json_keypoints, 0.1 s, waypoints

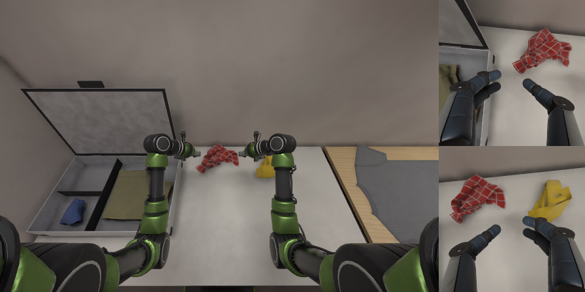R 564 -150 222, 41 0 -91, 0 -100 0, 36, tips 0 -27 145, 12 26 146, -12 26 146. L 563 150 223, 41 1 -91, 0 -100 -1, 36, tips 0 27 145, 12 -26 147, -12 -26 147. Base. Head 0 52. Camera 109 1 882, 62 0 -79, 0 -100 0
{"right": {"points": [515.3, -150.4, 331.7, 564.4, -122.3, 222.1, 564.6, -178.6, 222.3], "thumb": [0.0, -27.3, 145.2], "index": [11.5, 26.2, 146.2], "middle": [-11.5, 25.9, 146.5]}, "left": {"points": [514.0, 148.8, 332.7, 563.1, 121.6, 223.1, 563.0, 177.6, 223.4], "thumb": [0.0, 27.2, 145.4], "index": [11.5, -26.1, 146.6], "middle": [-11.5, -26.0, 146.7]}, "base": [0.0, 0.0, 0.000], "head": [0.002, 0.906]}

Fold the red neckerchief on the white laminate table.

{"right": {"points": [518.4, -149.4, 326.9, 567.4, -119.9, 217.4, 567.6, -179.1, 217.5], "thumb": [0.0, -29.3, 145.2], "index": [11.5, 28.2, 146.2], "middle": [-11.5, 27.9, 146.5]}, "left": {"points": [516.8, 148.1, 328.3, 565.1, 120.6, 218.4, 565.0, 176.5, 218.6], "thumb": [0.0, 27.5, 145.8], "index": [11.5, -25.7, 146.7], "middle": [-11.5, -25.5, 146.4]}, "base": [0.4, -0.5, 0.000]}
